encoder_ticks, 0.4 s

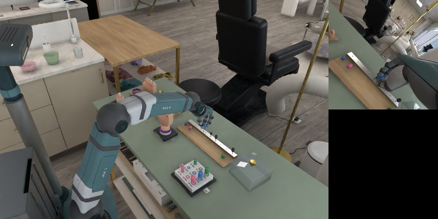R joints -23 20 91 29 0, 626 254 117, 4 2 -100, 92 39 5, 7, tips 15 37 124, 24 57 125, 6 59 124. Torso joints 476. Camera 160 -538 870, 26 76 -59, 94 -33 -1
1789,2280,3084,2376,2049,7,15,37,124,24,57,125,6,59,124,476

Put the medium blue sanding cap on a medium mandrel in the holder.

1863,2127,3281,2337,2048,0,16,51,119,23,50,123,6,52,122,476
